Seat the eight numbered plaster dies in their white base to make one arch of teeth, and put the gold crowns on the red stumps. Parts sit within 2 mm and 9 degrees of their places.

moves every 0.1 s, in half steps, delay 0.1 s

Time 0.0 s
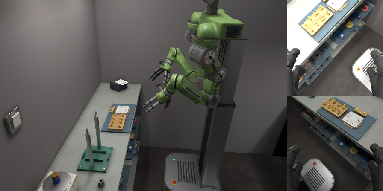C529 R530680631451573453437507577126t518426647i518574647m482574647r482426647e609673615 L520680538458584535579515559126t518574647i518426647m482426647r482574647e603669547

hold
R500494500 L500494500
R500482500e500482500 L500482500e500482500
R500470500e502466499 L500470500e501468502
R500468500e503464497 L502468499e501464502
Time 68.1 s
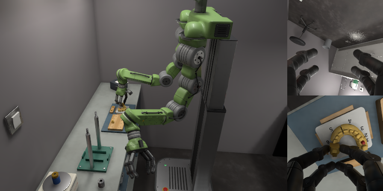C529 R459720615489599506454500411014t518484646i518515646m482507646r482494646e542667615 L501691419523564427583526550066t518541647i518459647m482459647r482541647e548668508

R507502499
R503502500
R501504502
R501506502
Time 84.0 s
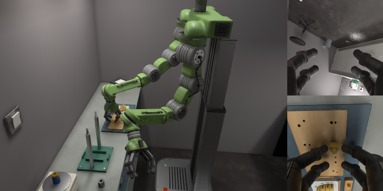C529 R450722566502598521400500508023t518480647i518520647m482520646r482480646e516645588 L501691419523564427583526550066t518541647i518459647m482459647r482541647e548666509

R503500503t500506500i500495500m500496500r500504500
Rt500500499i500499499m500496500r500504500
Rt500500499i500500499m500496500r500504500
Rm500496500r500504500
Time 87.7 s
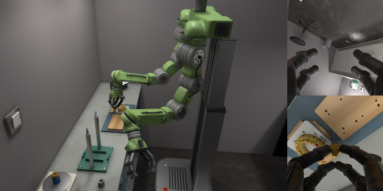C529 R451712594484598514432499427014t518485647i518515646m482506647r482493646e534659605 L501691419523564427583526550066t518541647i518459647m482459647r482541647e548666509

R508498564502438499500
R508500562502440499500
R508502556500446500500
R508504549501456502500
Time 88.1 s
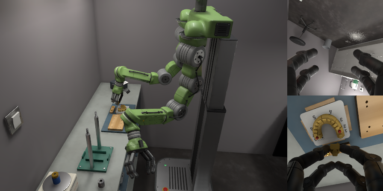C529 R452711607481598506469500405014t518485647i518515646m482506647r482493646e539662612 L501691419523564427583526550066t518541647i518459647m482459647r482541647e548666508

R506508537501468502500
R505514525500478500500
R505520512500488500500
R503524503
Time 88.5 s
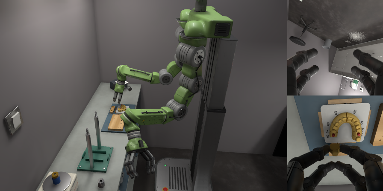C529 R453713613479598502489500401014t518485647i518515646m482506647r482493646e542664615 L501691419523564427583526550066t518541647i518459647m482459647r482541647e548666508

R501522502
R503518500
R501512502
R503508500
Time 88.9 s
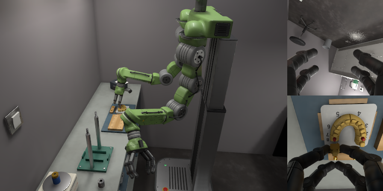C529 R453718614479598502491500400014t518485647i518515646m482506647r482493646e543665615 L501691419523564427583526550066t518541647i518459647m482459647r482541647e548666508

R501504502
hold
hold
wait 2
R506500500
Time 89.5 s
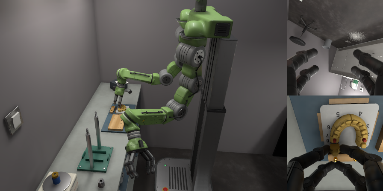C529 R453719614479598502491500400014t518485647i518515646m482506647r482493646e543665615 L501691419523564427583526550066t518541647i518459647m482459647r482541647e548666508

R508502501
R508502501
R506502500501500502500
R504504502
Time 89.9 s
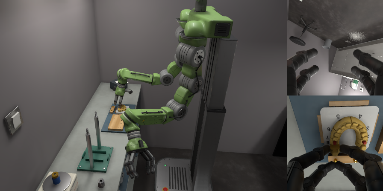C529 R454720614479598502491500400014t518485647i518515646m482506647r482493646e544665615 L501691419523564427583526550066t518541647i518459647m482459647r482541647e548666508

R503506503
R501506502
R500504500
R503502500
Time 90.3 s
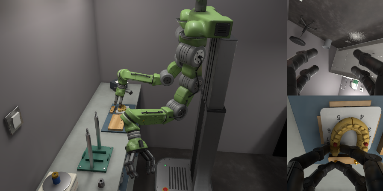C529 R454721614479598502491501400014t518485647i518515646m482506647r482493646e544666615 L501691419523564427583526550066t518541647i518459647m482459647r482541647e548666508

hold
hold
hold
R501502502
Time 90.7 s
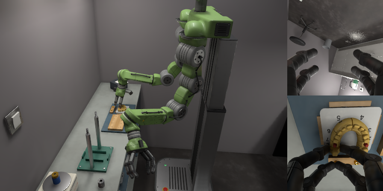C529 R454721614479598502491500400014t518485647i518515646m482506647r482493646e544666615 L501691419523564427583526550066t518541647i518459647m482459647r482541647e548666508

R501506502
R501508502
Rt500503499i500497500m500497499r500503499
Rt500501500i500499500m500499500r500501500
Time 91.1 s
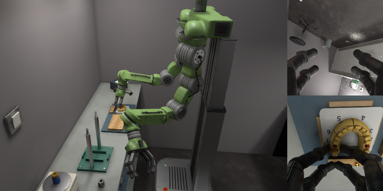C529 R454723614479598502491501400014t518485647i518515646m482506647r482493646e544666615 L501691419523564427583526550066t518541647i518459647m482459647r482541647e548666508

R503500500t500499500i500501500m500501500r500499500
Rt500498500m500501500r500499500
Rt500498500i500502500m500502500r500498500
R501498502t500497500i500503500m500503500r500497500
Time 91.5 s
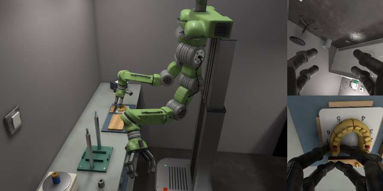C529 R454723614479598502491500400017t518483647i518517647m482507647r482492647e545666615 L501691419523564427583526550066t518541647i518459647m482459647r482541647e548666508

Rt500495500i500506500m500507500r500493500
Rt500497500i500504500m500511500r500490500
Rt500500499i500501500m500510500
Rt500501500i500498500
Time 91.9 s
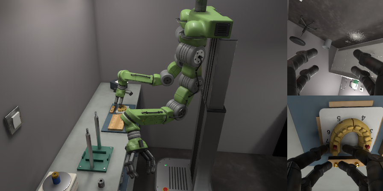C529 R454723614479598502491500400026t518479647i518521647m482515647r482484647e544666615 L501691419523564427583526550066t518541647i518459647m482459647r482541647e548666508

Rt500501500i500498500
hold
hold
R501492502
R501484502
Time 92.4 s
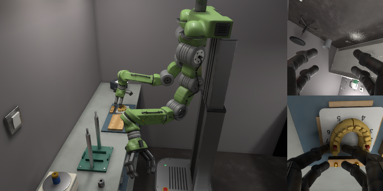C529 R454723614479598502491501400023t518480647i518520647m482519647r482481647e544666615 L501691419523564427583526550066t518541647i518459647m482459647r482541647e548666508

R503474500
R503468500500502500500
R501466502500506500500
R500466503500510500500
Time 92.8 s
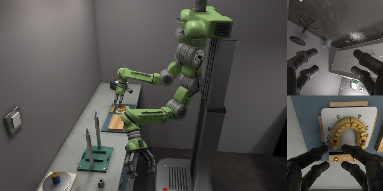C529 R454717614478598503490501400023t518480647i518519647m482519647r482481647e544665615 L501691419523564427583526550066t518541647i518459647m482459647r482541647e548666508

R503474503499518498500e492502499 Le500498500
R503482503499526498500
R501488504500530500500
R502492506500528500500
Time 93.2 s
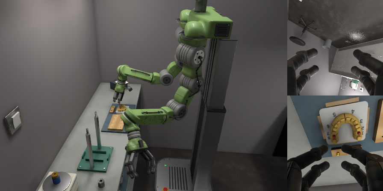C529 R454712614479598505476500403023t518480647i518519647m482519647r482481647e543665615 L501691419523564427583526550066t518541647i518459647m482459647r482541647e548666509

R504496505500524500500
R503498503500516500500
R501500502500508500500
hold
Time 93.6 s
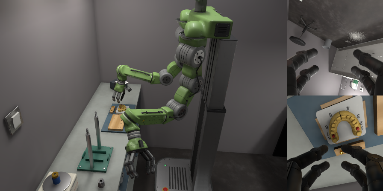C529 R454712615480598508461500408023t518480647i518519647m482519647r482481647e542664614 L501691419523564427583526550066t518541647i518459647m482459647r482541647e548666509

hold
Rr500499500
Rt500492502i500508502m500508502r500492502
Rt500475505i500525505m500525505r500474505
Rt500458503i500543503m500543503r500457503
Rt500457498i500545498m500543498r500455498
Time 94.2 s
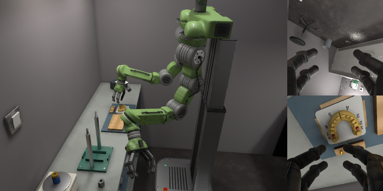C529 R454712615481598508461500408031t518476648i518523648m482523648r482477648e542664614 L501691419523564427583526550066t518541647i518459647m482459647r482541647e548666509

Ri500533495m500532495r500468495
Rt500484495m500517495
hold
Rt500496499i500502499
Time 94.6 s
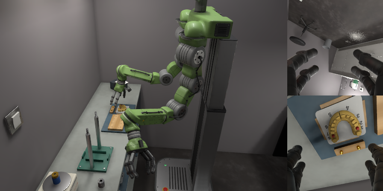C529 R454712615481598508461500408126t518429647i518572648m482571648r482428648e542664614 L501691419523564427583526550066t518541647i518459647m482459647r482541647e548666509

R504498502500502500500t500504501i500498500m500499500r500501500
R503498503499508498500t500517501i500492500m500492500r500507500
R501498502497516497500t500513500i500489500m500488500r500511500
R500498503498528494500t500509499i500489499m500489499r500510499
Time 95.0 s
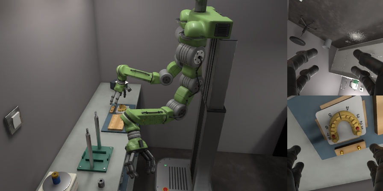C529 R454712615481598509459500409123t518431648i518571647m482571647r482429647e542664614 L501691419523564427583526550066t518541647i518459647m482459647r482541647e548666509

R498498504496540493500t500504499i500490499m500489499r500510499
R498500504492550491500t500504500i500489500m500489500r500510500
R498502504489558491500t500505500i500488500m500487500r500511500
R497502503489562491500t500505500i500488500m500487499r500512500
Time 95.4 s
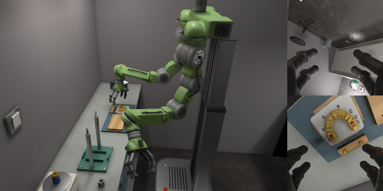C529 R454712616487599510440500420100t518442647i518558646m482558646r482441647e537662614 L501691419523564427583526550066t518541647i518459647m482459647r482541647e548666509

R497500503488564492500t500507500i500488497m500488495r500511499
R497500500486564493500t500507500i500488491m500487489r500511493
R497502500485564495500t500508500i500487486m500487486r500512488
R496500498483564496500t500508497i500489487m500489489r500512486
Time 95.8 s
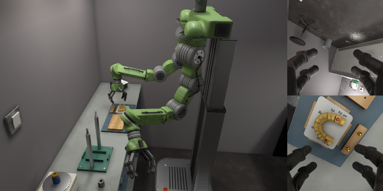C529 R453713616498600504408500461075t518450647i518541644m482539642r482457645e531658615 L501691419523564427583526550066t518541647i518459647m482459647r482541647e548666509

R495500497485564497500t500509493i500490492m500490494r500511490
R493500495484564500500t500509490i500490497m500491498r500510495
R493500498484564503500t500512487i500490499m500489499r500510498e502506509 Le499498498
R493500498485564505500t500511490m500495500r500511499
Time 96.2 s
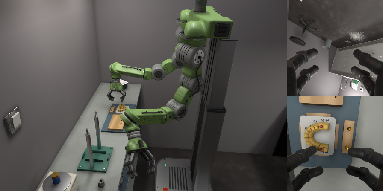C529 R452713614499600493400500507050t518461640i518528631m482526631r482471631e529655617 L501691419523564427583526550066t518541647i518459647m482459647r482541647e548666509

R490498498485562505500t500509494i500495500m500495500r500506500
R487498498485562507500t500506498i500495500m500497500r500505500
R487498498487564509500t500505500r500503500
R487500498488564510500t500506500
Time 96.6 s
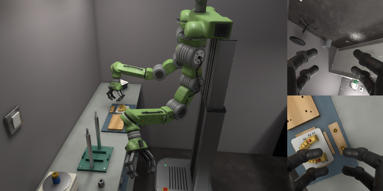C529 R449713614492599485411500546031t518473631i518520631m482520631r482480631e532657619 L501691419523564427583526550066t518541647i518459647m482459647r482541647e548666509

R486498499489564512500t500506500i500499500
R487498500492562512500t500506500
R486498502493562514500t500501499i500498499m500497499r500502499
R486504502495564515500t500501499i500497499m500496499r500503499
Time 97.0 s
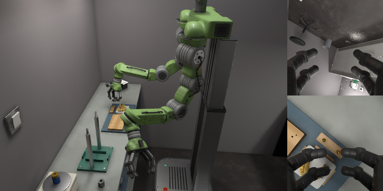C529 R445713613476596484446500584020t518480631i518517631m482518630r482483631e537659618 L501691419523564427583526550066t518541647i518459647m482459647r482541647e548666509

R486510502496562517500t500501500i500501500m500500501r500499500
R488518505497556515500i500501501m500502501r500499501
R490522506498550513500
R494522505501536510500m500501500r500499500
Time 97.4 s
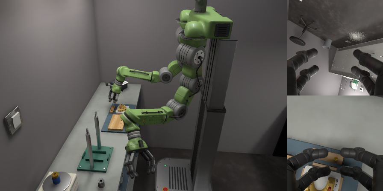C529 R441715614461592496488500599018t518482630i518516630m482516631r482483630e543661616 L501691419523564427583526550066t518541647i518459647m482459647r482541647e548666509

R497516503501524507500
R498508501501512504500
hold
hold
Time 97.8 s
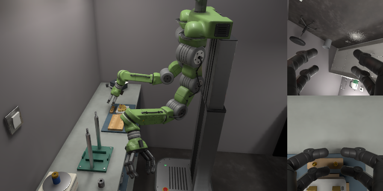C529 R440718615456590504508500600018t518482631i518517631m482517631r482483630e544663615 L501691419523564427583526550066t518541647i518459647m482459647r482541647e548666509

hold
R504508502
R505516503500502500500
R504524505
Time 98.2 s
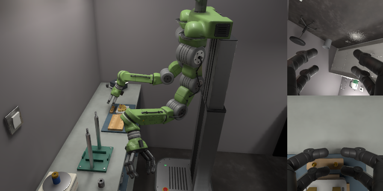C529 R440719615456590504508500600018t518482631i518517631m482517631r482483630e544663615 L501691419523564427583526550066t518541647i518459647m482459647r482541647e548666509

R501524502
R501524502
R503518500498500501500t500503500i500497500m500497500r500503500
R501510502t500505500i500495500m500495500r500505500
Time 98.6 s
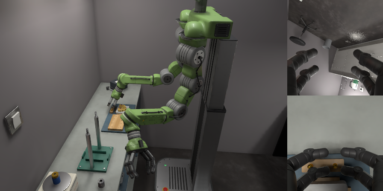C529 R440725615457590504509500600018t518482631i518517631m482517631r482483630e544664615 L501691419523564427583526550066t518541647i518459647m482459647r482541647e548666509

R501504502t500505500i500495500m500495500
Rt500504500i500494500m500495500r500505500
Rt500503500i500494500m500495500r500505500
R503500500t500503500i500494500m500495500r500505500
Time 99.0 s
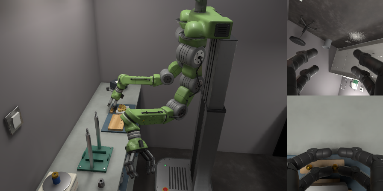C529 R440726615456590504509500600008t518488631i518512631m482512631r482487630e544664615 L501691419523564427583526550066t518541647i518459647m482459647r482541647e548666509

Rt500503500i500494500m500495500r500505500
Rt500504500m500499499r500500499
Rt500504500r500500499
Rt500504500
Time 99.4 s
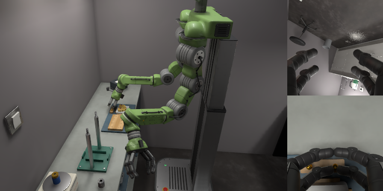C529 R440726615456590504509500600000t518491631i518505631m482510632r482489632e545664615 L501691419523564427583526550066t518541647i518459647m482459647r482541647e548666509

Rt500500498i500496497m500496498r500504498
R501498502t500501498i500495497m500495498r500505498
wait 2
R501494502
R501490502
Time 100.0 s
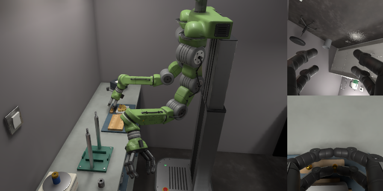C529 R440726615456590504509500600000t518492630i518504631m482510631r482489631e545664615 L501691419523564427583526550066t518541647i518459647m482459647r482541647e548666509

R501480502
R506472500
R517464498
R534464497
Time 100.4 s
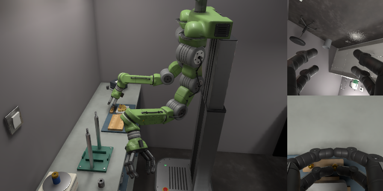C529 R440723615456590504509500600000t518492630i518504631m482510631r482489631e545663615 L501691419523564427583526550066t518541647i518459647m482459647r482541647e548666509

R557468496
R576480493t500501499i500497498
R569494494
R547504497
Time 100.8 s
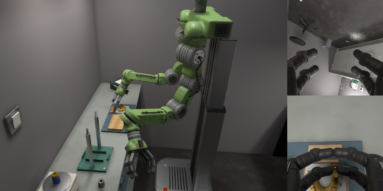C529 R451716614456590504509500600000t518492630i518504631m482510631r482489631e556664615 L501691419523564427583526550066t518541647i518459647m482459647r482541647e548666509

R523508499t500501499
R507508499
Ri500498498
hold
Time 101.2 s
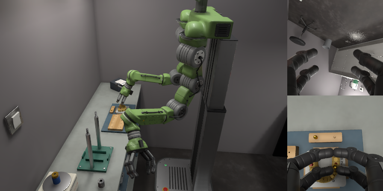C529 R457717613456590504509500600000t518491630i518504631m482510631r482489631e562665616 L501691419523564427583526550066t518541647i518459647m482459647r482541647e548666508

hold
hold
hold
hold
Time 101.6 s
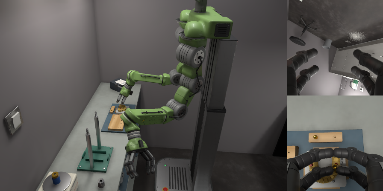C529 R457717613456590504509500600000t518491630i518504630m482510631r482489631e562665616 L501691419523564427583526550066t518541647i518459647m482459647r482541647e548666509

hold
hold
R501500504
R502502506
R501504504
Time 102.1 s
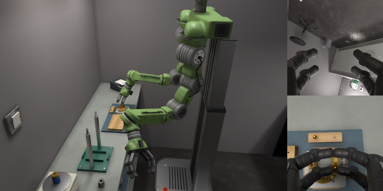C529 R457718613456590504509500600000t518491630i518504630m482510631r482489631e561665616 L501691419523564427583526550066t518541647i518459647m482459647r482541647e548666509

R503504503
R501504502
R501506502
R501506502
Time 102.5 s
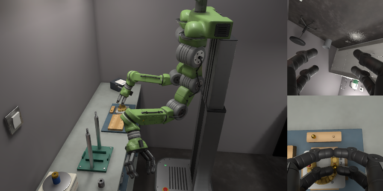C529 R457719614456590504509500600000t518491630i518504630m482510631r482489631e562665616 L501691419523564427583526550066t518541647i518459647m482459647r482541647e548666509

R501504502
R501504502
hold
R501502502
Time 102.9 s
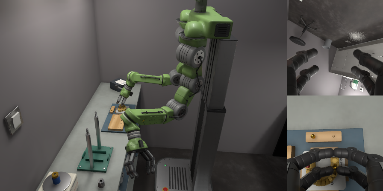C529 R457720614456590504509500600000t518491630i518504630m482510631r482489631e561665616 L501691419523564427583526550066t518541647i518459647m482459647r482541647e548666509

hold
hold
hold
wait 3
R503500500
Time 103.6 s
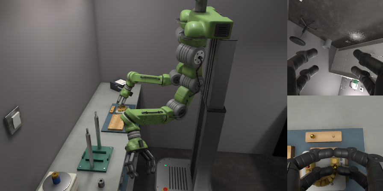C529 R457720614456590504509500600000t518491630i518504630m482510631r482489631e561665616 L501691419523564427583526550066t518541647i518459647m482459647r482541647e548666509

hold
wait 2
Rt500500499i500499499m500496498r500504498
Rt500496500i500505500m500501499r500500499
Rt500492501i500511500m500506499r500495499
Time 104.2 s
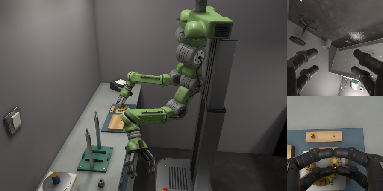C529 R457720614456590504509500600000t518491630i518504630m482510631r482489631e561665616 L501691419523564427583526550066t518541647i518459647m482459647r482541647e548666509

Rt500492501i500513501m500507500r500494500
Rt500495501i500509501m500507500r500494500
hold
hold
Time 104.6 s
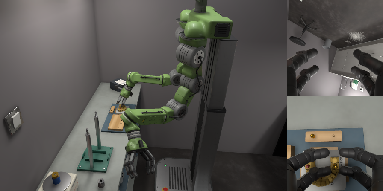C529 R457721614456590504509500600015t518484631i518515630m482515631r482485631e562665616 L501691419523564427583526550066t518541647i518459647m482459647r482541647e548666509

hold
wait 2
R501494502
R500488500
R490482495
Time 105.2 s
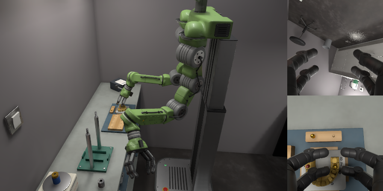C529 R457720614456590504509500600018t518483631i518517631m482518631r482483631e562665616 L501691419523564427583526550066t518541647i518459647m482459647r482541647e548666509

R480480486
R462484474
R450494466
R443502464
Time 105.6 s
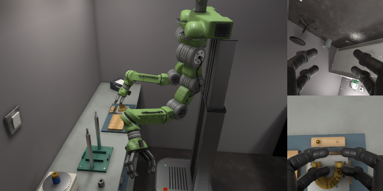C529 R452717611456590504509500600018t518483631i518517631m482518631r482483631e557664615 L501691419523564427583526550066t518541647i518459647m482459647r482541647e548666509

R443506464
R455508472
R473504481
R491502492
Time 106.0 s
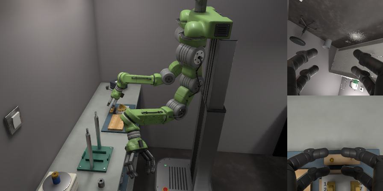C529 R440718604456590504509500600018t518483631i518517631m482518631r482483631e544662612 L501691419523564427583526550066t518541647i518459647m482459647r482541647e548666509

R499498498
hold
hold
R501508502
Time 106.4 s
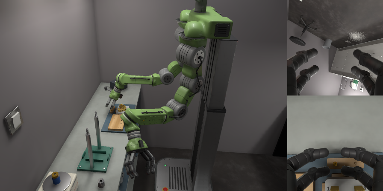C529 R439719602456590504509500600018t518483631i518517631m482518631r482483631e543662612 L501691419523564427583526550066t518541647i518459647m482459647r482541647e548666509

R500516500
R501522502
R501526502
R503524503
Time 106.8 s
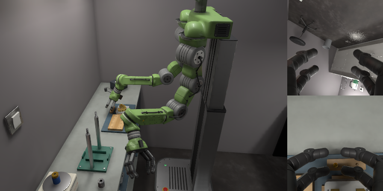C529 R439721602456590504509500600018t518483631i518517631m482518631r482483631e542662612 L501691419523564427583526550066t518541647i518459647m482459647r482541647e548666509

R503518500t500505500i500497500m500497500r500503500
R503510500t500507500i500495500m500495500r500505500
R501504502i500495500
Rt500504500i500495500m500495500r500505500
